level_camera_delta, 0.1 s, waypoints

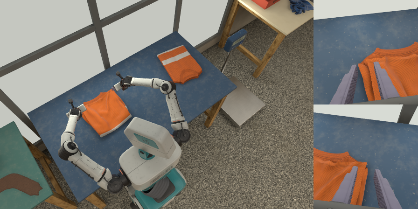R -280 1585 1043, -49 81 33, 71 15 69, 38. L -533 1585 844, -20 81 56, 84 -15 52, 38. Base. Camera 1684, 2 87 49, 100 -3 0

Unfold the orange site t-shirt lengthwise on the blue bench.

R492500496502503497503 L506500506499498502503 B500500500
